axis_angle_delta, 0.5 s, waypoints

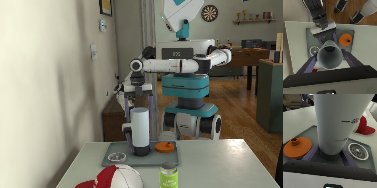R 536 -10 24, 54 65 -53, 77 -64 0, 79. L 532 -14 194, 0 1 -100, -66 75 0, 100. Base. Camera 1534 699 603, -80 -55 -23, -56 83 -5

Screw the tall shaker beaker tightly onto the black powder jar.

right position: 0.0 0.0 0.0; rotation: -0.16 -0.99 0.00 0.1; gripper: 6.6
left position: 0.0 0.0 0.0; rotation: -0.01 -0.01 1.00 20.3
